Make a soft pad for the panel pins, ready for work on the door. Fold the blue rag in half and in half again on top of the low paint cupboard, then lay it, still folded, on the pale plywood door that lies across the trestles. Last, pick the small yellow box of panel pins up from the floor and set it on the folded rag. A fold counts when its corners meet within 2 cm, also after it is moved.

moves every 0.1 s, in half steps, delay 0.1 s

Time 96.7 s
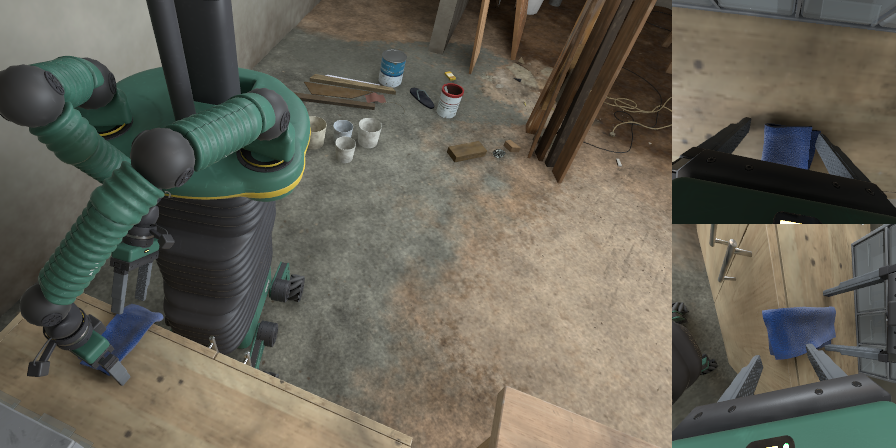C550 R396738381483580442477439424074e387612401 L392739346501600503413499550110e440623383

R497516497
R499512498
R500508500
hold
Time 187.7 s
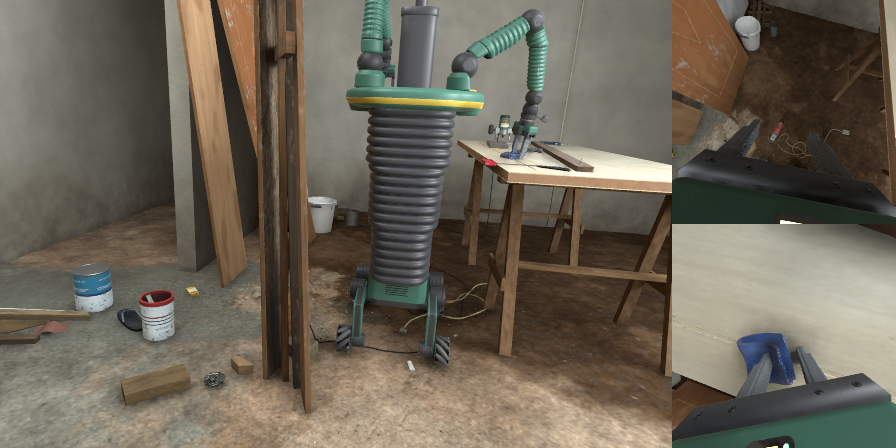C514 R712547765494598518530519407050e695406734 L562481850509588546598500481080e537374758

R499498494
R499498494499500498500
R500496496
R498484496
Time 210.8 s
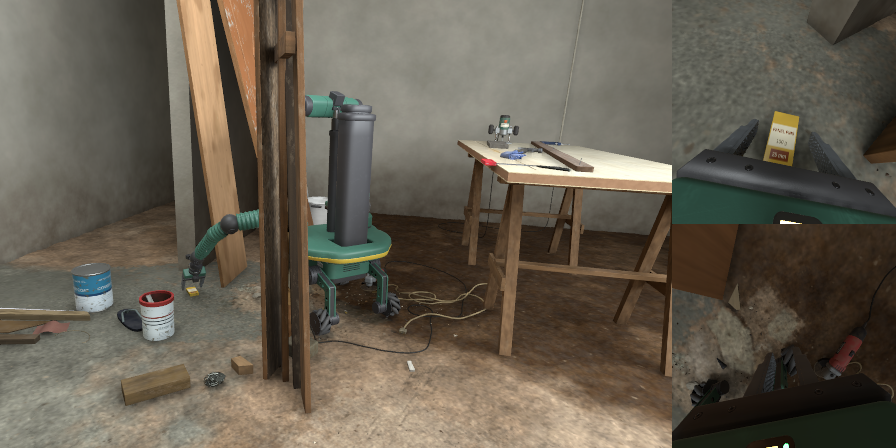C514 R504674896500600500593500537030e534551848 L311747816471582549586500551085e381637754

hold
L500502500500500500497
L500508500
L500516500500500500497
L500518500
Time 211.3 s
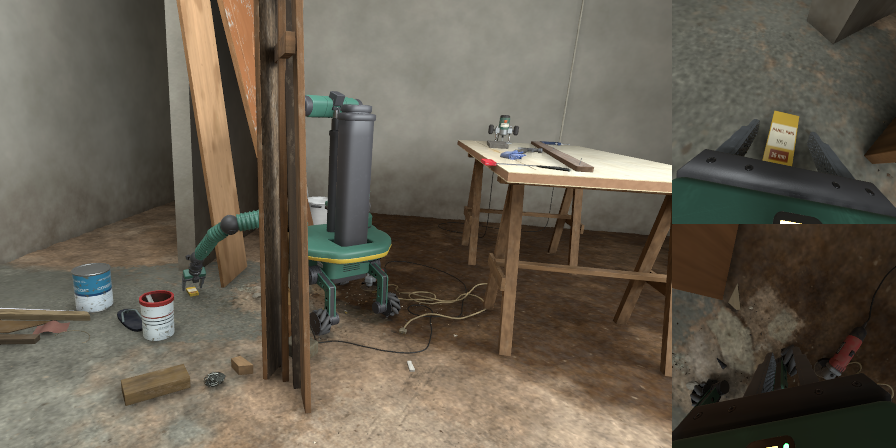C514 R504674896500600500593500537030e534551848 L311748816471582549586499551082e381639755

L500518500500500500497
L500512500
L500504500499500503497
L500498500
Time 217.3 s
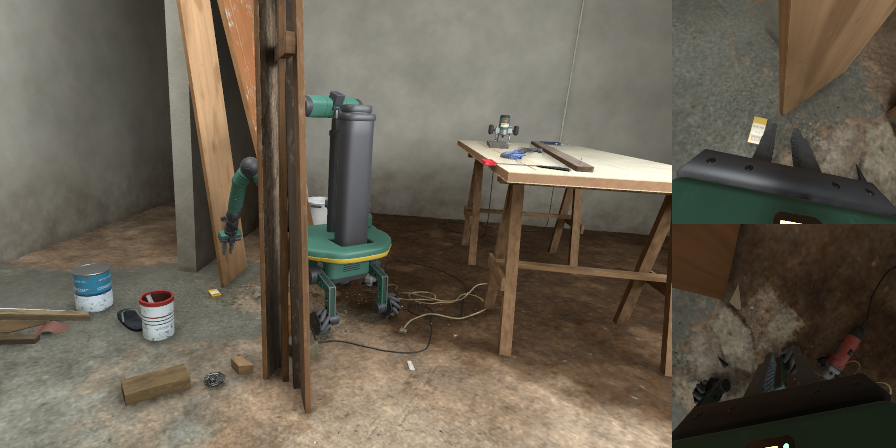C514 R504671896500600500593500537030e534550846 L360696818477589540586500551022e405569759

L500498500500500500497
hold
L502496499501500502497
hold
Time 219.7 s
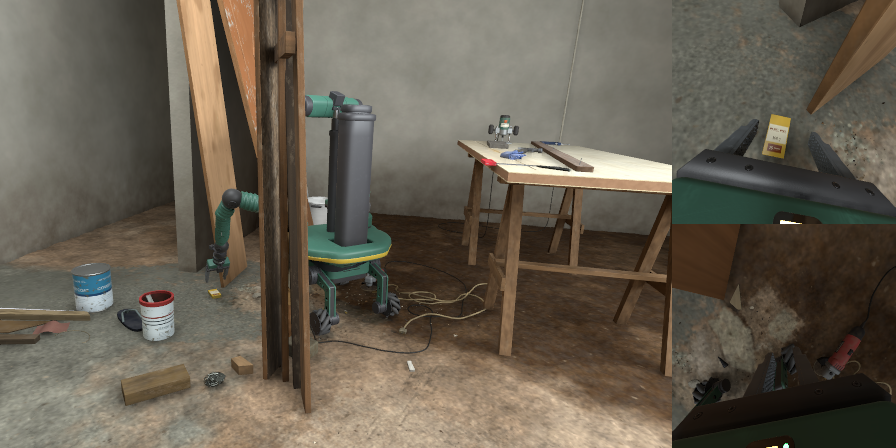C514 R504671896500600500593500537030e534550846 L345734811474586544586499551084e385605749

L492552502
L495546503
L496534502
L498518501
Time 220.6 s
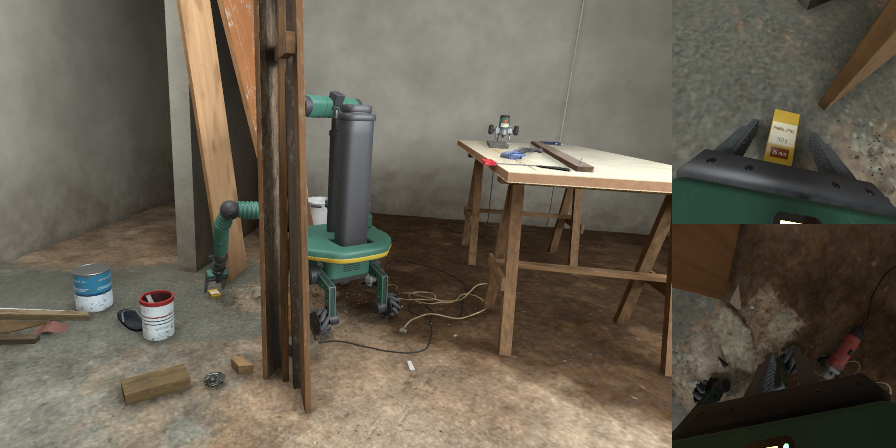C514 R504671896500600500593500537030e534550846 L343747811473586544586500552084e382619750

L500516500500500500497
L502520499
L502520499501500502497
L500514500
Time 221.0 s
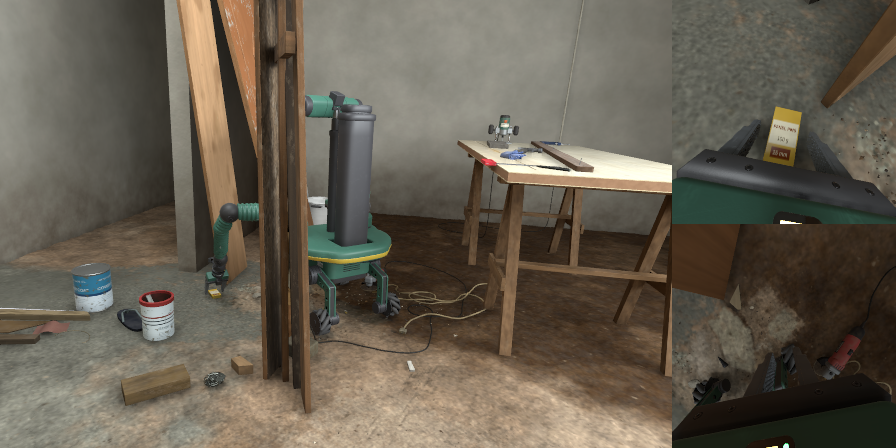C514 R504671896500600500593500537030e534550846 L343751811474586544586500552078e382623750

L500504500500500500497
hold
hold
L500498500500500500497
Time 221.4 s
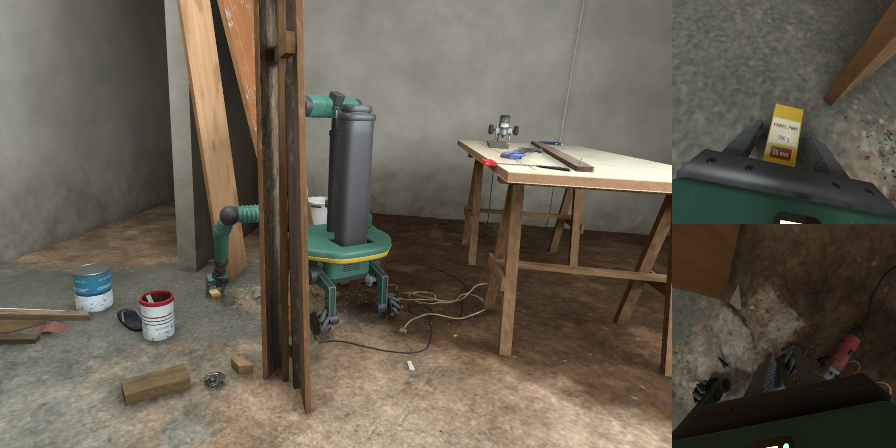C514 R504671896500600500593500537030e534550846 L343753811474586544586500552072e382625750

hold
L500496500500500500497
hold
L500496500500500500497
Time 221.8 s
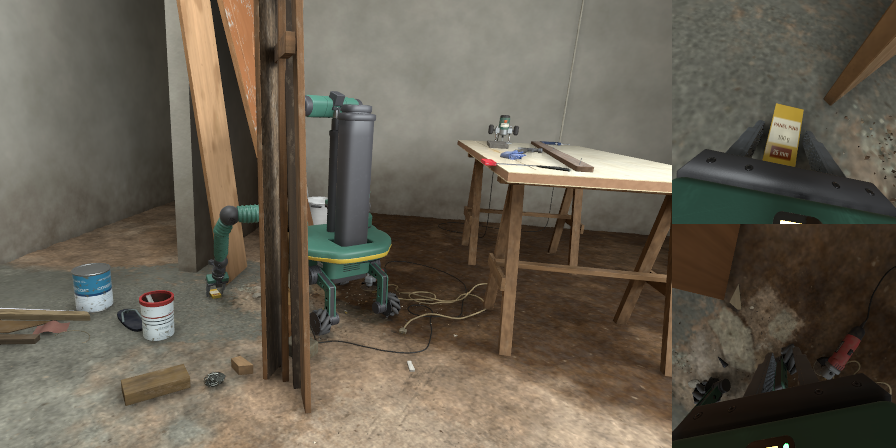C514 R504671896500600500593500537030e534550846 L343753811474586544586500552066e382626750

hold
L500496500501500502497
hold
L500496500500500500497
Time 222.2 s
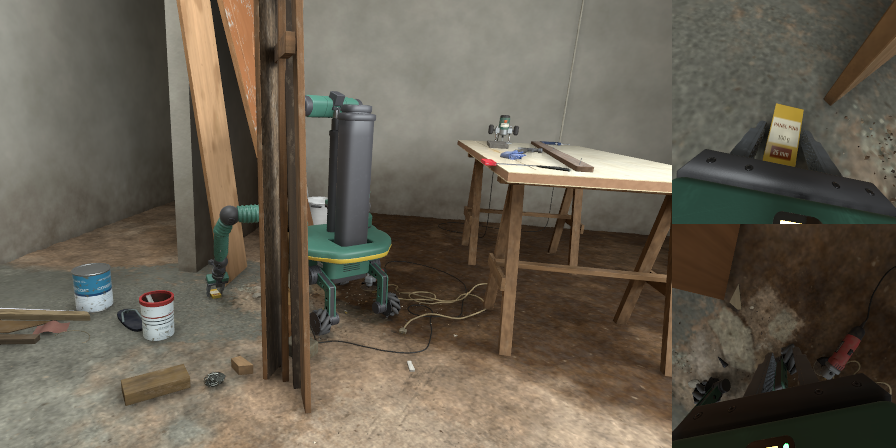C514 R504671896500600500593500537030e534550846 L343753811473586544586500552060e382626749

hold
L500496500500500500497
hold
L500498500500500500497
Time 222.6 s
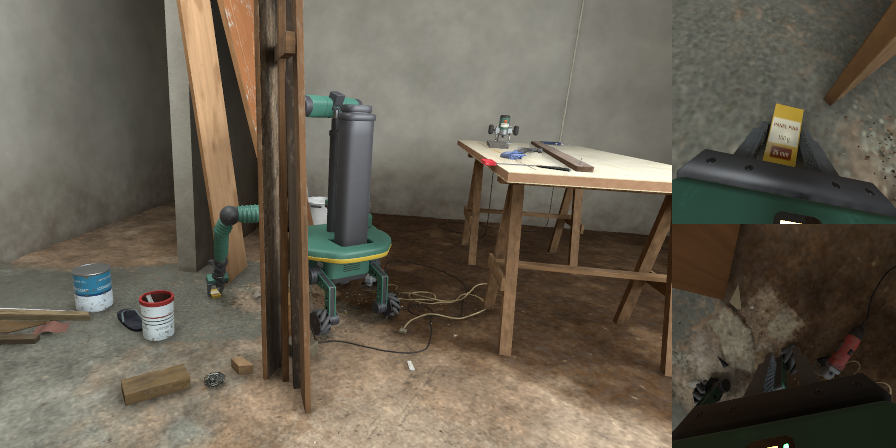C514 R504671896500600500593500537030e534550846 L343753811474586544586500552054e382626750

hold
L500496500500500500497
hold
L500496500498500501497
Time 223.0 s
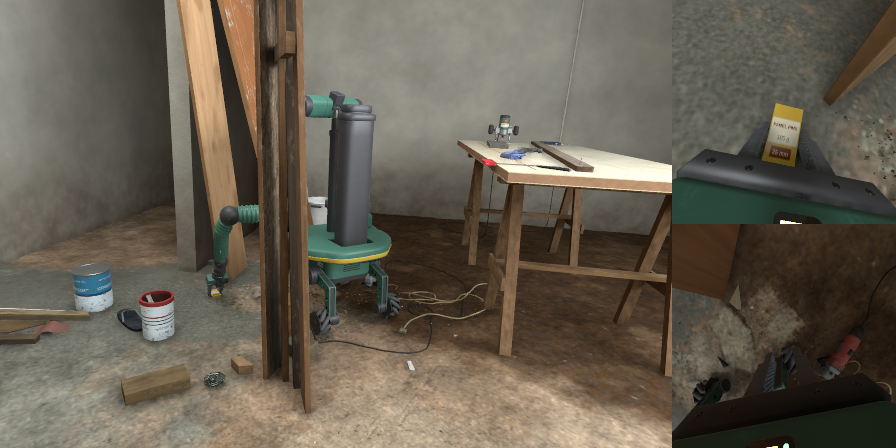C514 R504671896500600500593500537030e534550846 L343753811474586544586499552048e382626749

hold
hold
hold
hold
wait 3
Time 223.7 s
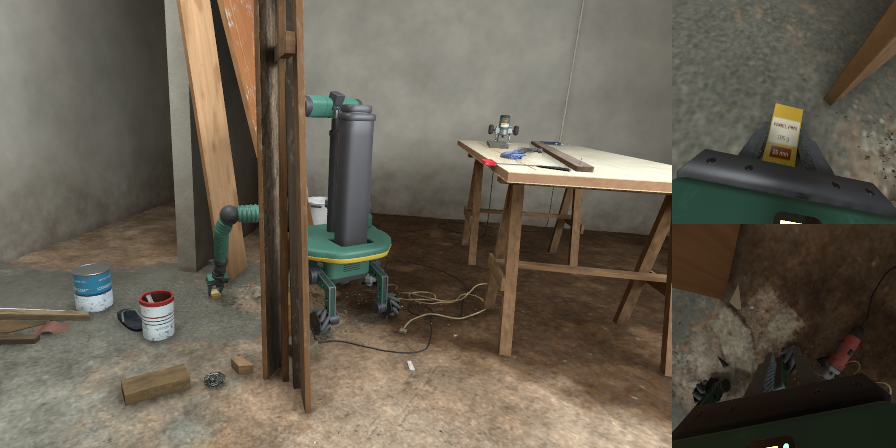C514 R504671896500600500593500537030e534550846 L343753811473586544586500552047e382625750

hold
hold
L500498500
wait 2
R500488500 L501486497
R500482500 L501470497
R502484499 L500450496
L503436496
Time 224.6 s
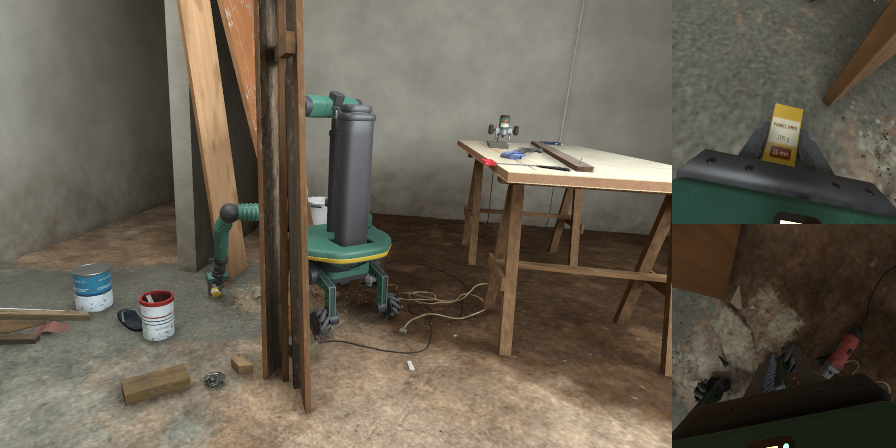C514 R504669896500600500593500537030e534550844 L344749810474586544586500552047e382623750

L505428497
L509428500
L513432502
L518432508
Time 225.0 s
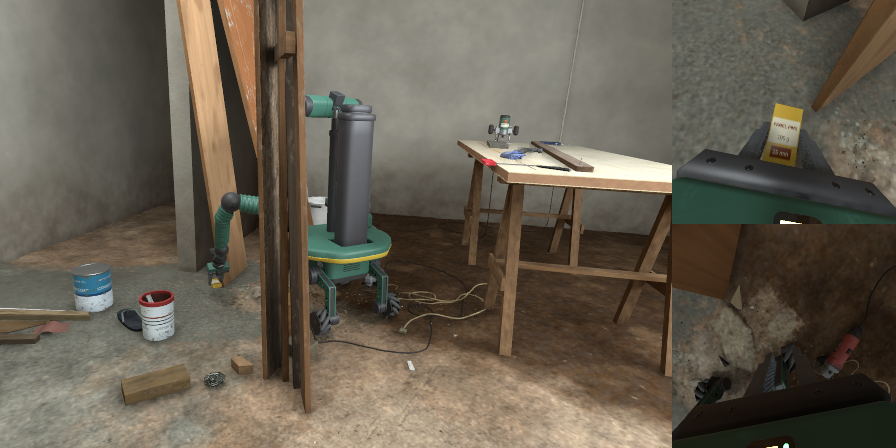C514 R504668896500600500593500537030e534550844 L345737810473586544586500552047e384609749

L529430516
L542426523
L550428529
L552432533
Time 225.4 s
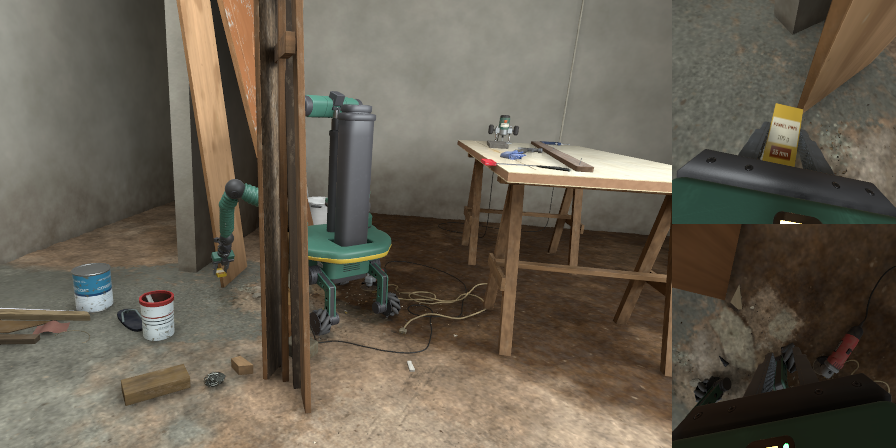C514 R504668896500600500593500537030e534550844 L351723813473586543586500552047e388595752

L553436535
L553434535
L552434540
L550436541
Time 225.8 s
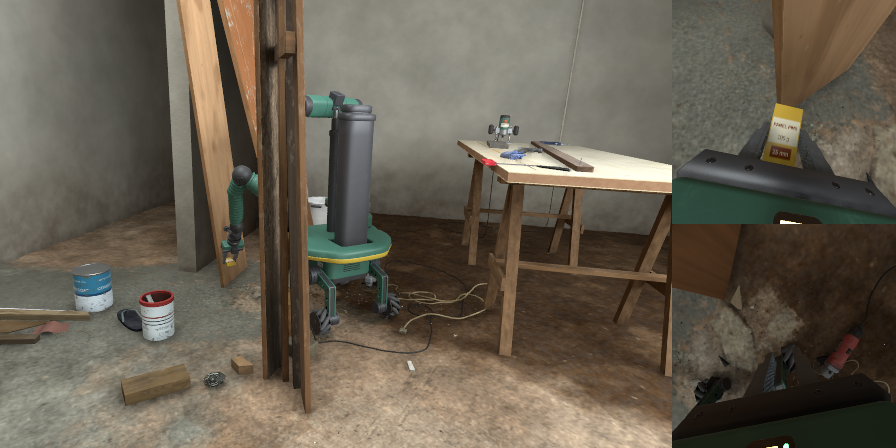C514 R504669896500600500593500537030e534550844 L362709820473586543586500552047e395580760

L547436545502500499500e544448531
L545436548e549448530
R500498500 L543436549
L540436553
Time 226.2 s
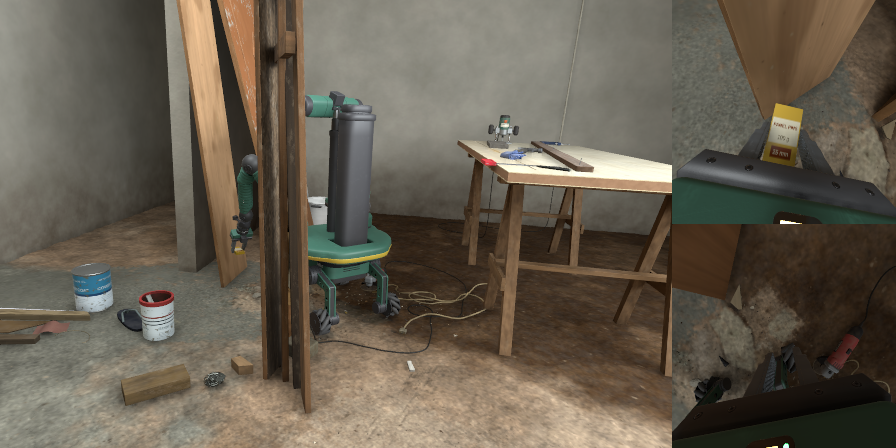C514 R504668896500600500593500537030e534550844 L373694831473586544585500552047e405567768

L537438555
L536440558500500500500
L536438558
R502494499 L534438559
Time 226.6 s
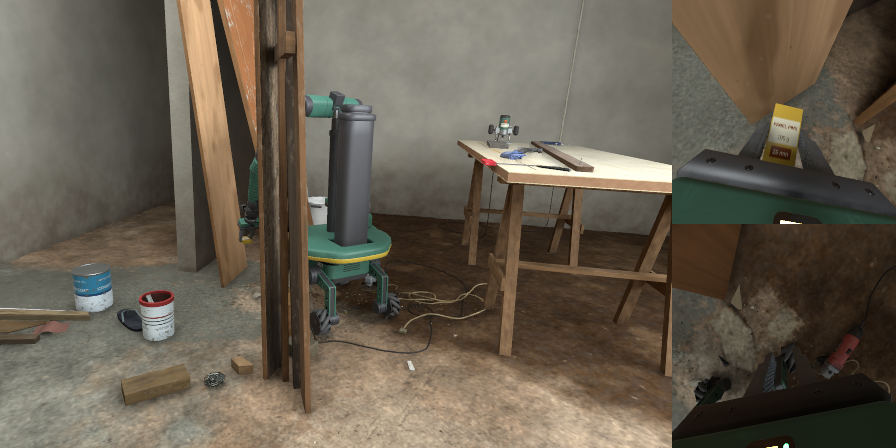C514 R504669896500600500593500537030e534550844 L381682842473586543585500552047e419557777

R502478499 L534440559
R500462500 L534440559
R501454502 L533438560503498501500
R502452499 L534440559
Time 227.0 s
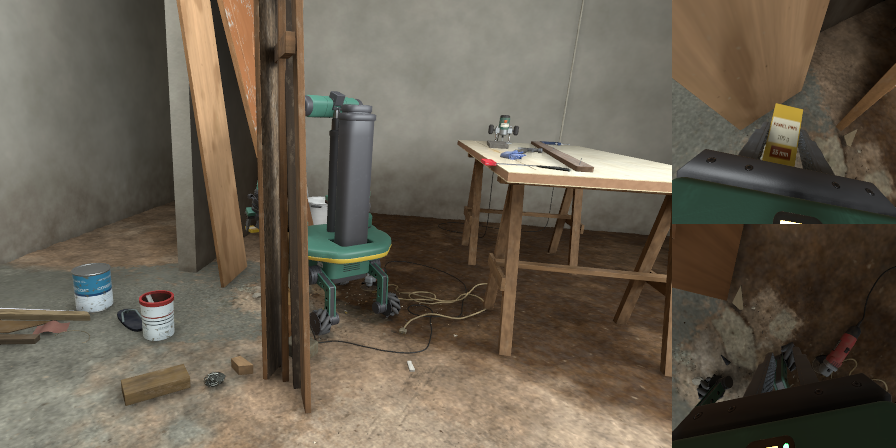C514 R504663896500600500593500537030e534549841 L389669855473586543585500553047e435551784

R502452499 L534440559
R502454499 L532444553500500500500
R500464500 L522458540
R500474500 L514474526
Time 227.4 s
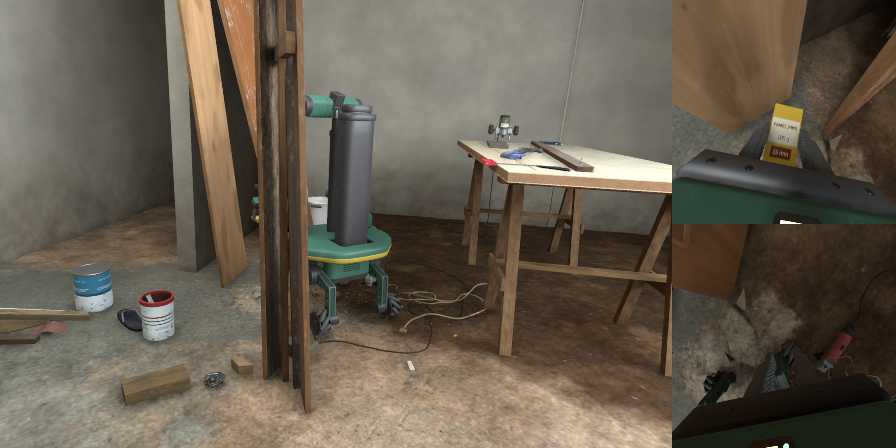C514 R505654896500600501593500537030e535548834 L396658866472586543585500553047e446549786

R500484500 L507486512
hold
hold
hold
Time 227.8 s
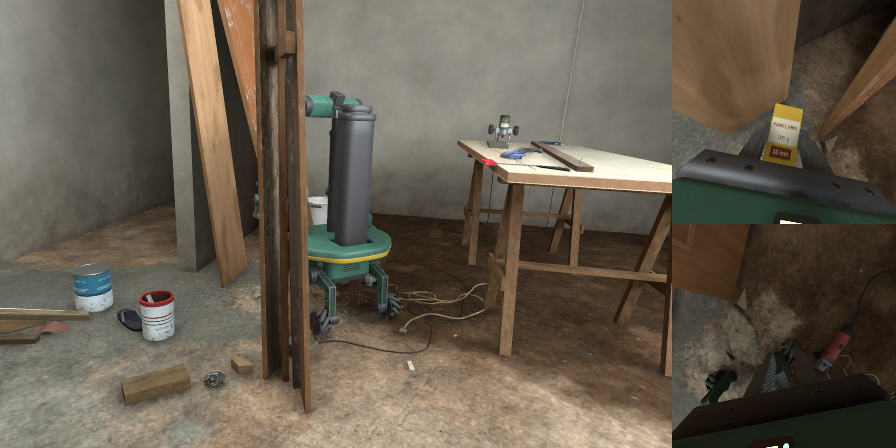C514 R504652896500600500593500537030e535548832 L397655869472586544585500553047e448549786

L502498499
hold
R500500500
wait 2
L500496500
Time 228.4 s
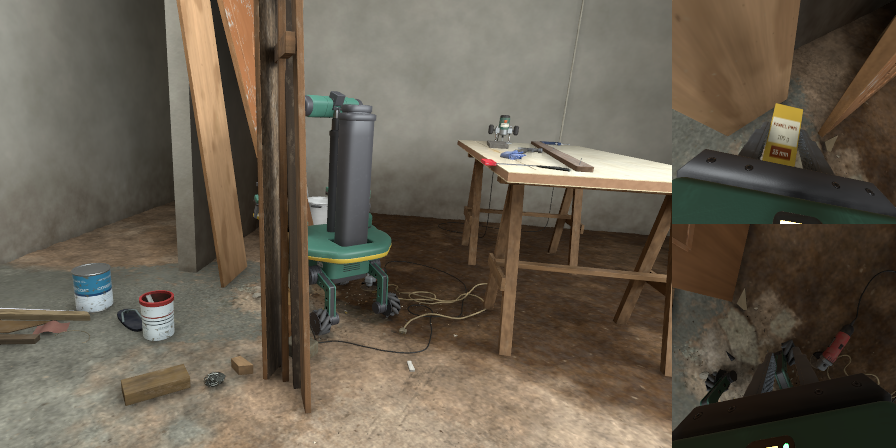C514 R504652896500600500593500537030e535548833 L397656869473586544585500553047e448549786

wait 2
R502492499 L502492499
R502484499e500488500 L502484499e501488502
R500476500e499476503 L500474500e499476503
R500468500e499466503 L500466500e496468502
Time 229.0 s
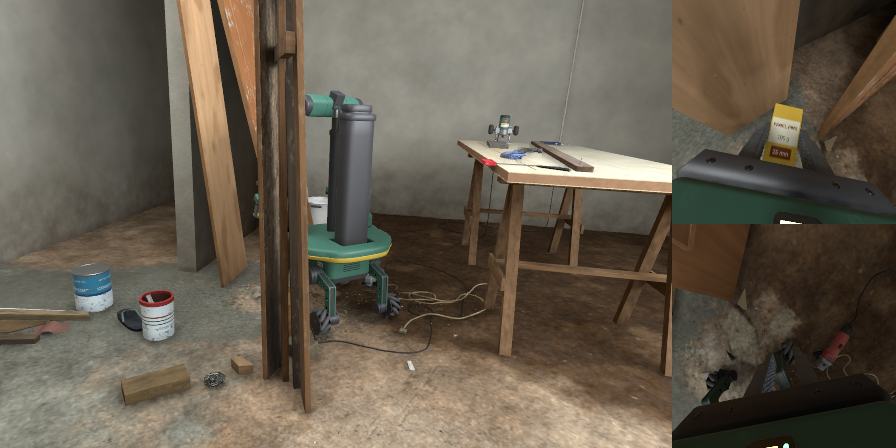C514 R505650896500600500593500537030e535548832 L397654869473586544585500553047e448548786

R502460499e500462500 L499460498e500462500
R499452498e501458497 L501452497e502458499
R499446498e500458496 L502444499e507456496
R502448499e501458497 L499446498e505458497
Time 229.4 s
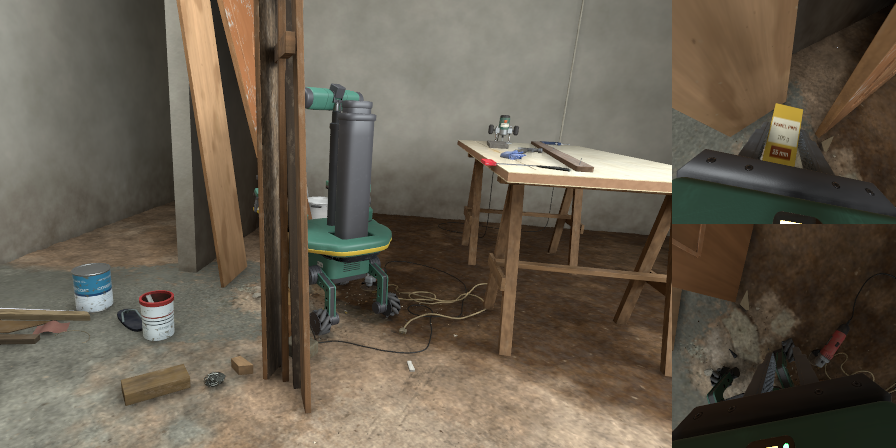C514 R504641896500600500593500537030e535540832 L397645869473586544585500553047e448540786

R502450499e500458500 L502450499e502458499
R500454500e501458502 L502454499e500458500
R500454500e500458500 L500454500e500458500
R500458500e499458503 L500458500e498458501
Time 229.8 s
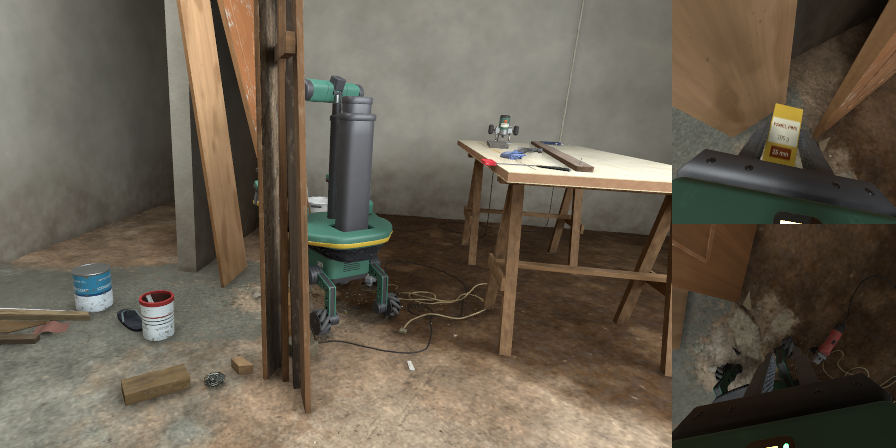C514 R504631896500600500593500537030e535531831 L397635869473586544585500553047e449531785

R500458500e499458503 L500456500e498458501
R502458499e499458503 L502456499e498458501
R502454499e500458500 L501454497e500458500
R500456500e500458500 L501456497e500458500
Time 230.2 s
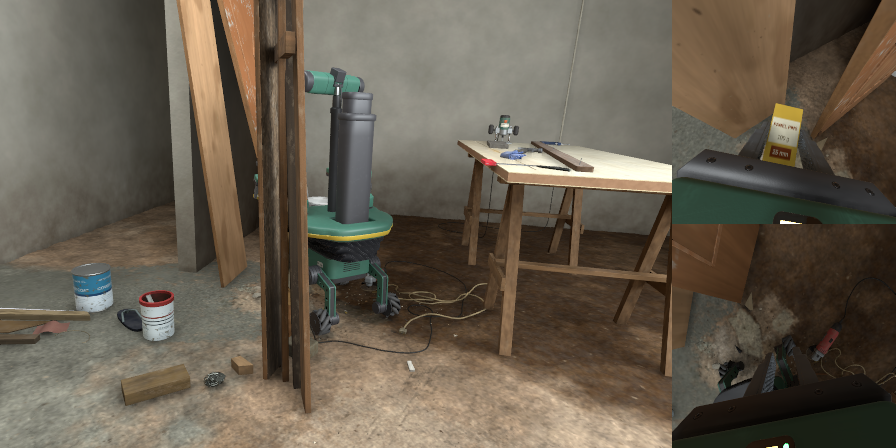C514 R505622896500600500593500537030e535522832 L397626869473586544585500553047e449522786

R500458500e501458502 L500456500e498458501
R502456499e500458500 L500454500e500458500
R501456497e500458500 L502454499e500458500
R501454497e500458500 L502454499e500458500
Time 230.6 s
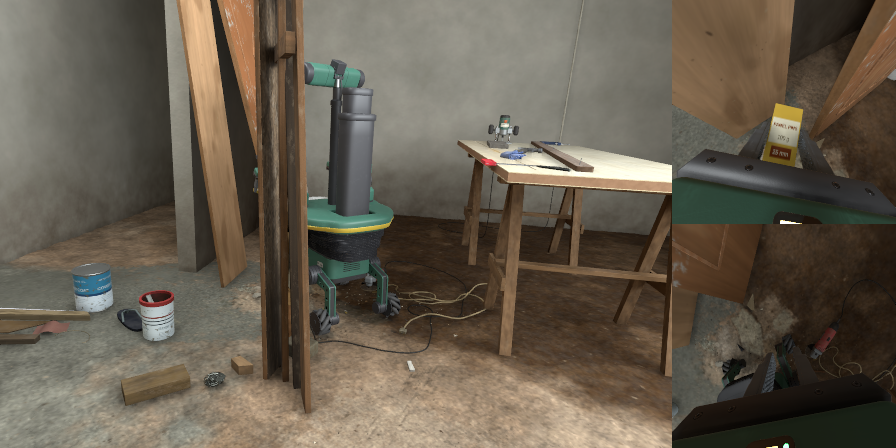C514 R504615896500600500593500537030e534513832 L397618869473586544585500553047e449513786

R500456500e501458502 L500456500e498458501
R500456500e501458502 L500456500e500458500
R502456499e500458500 L501454497e502458499
R502454499e500458500 L502454499e502458499
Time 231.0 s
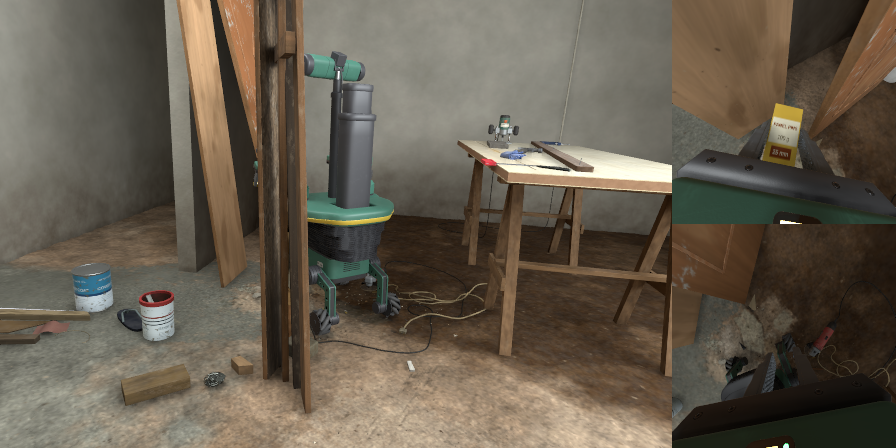C514 R504604896500600500593500537030e535504832 L397608869473586544585500553047e449504786

R502456499e500458500 L501454497e500458500
R499458498e499458503 L502456499e498458501
R499458498e499458503 L499456498e498458501
R502454499e500458500 L500454500e498458501
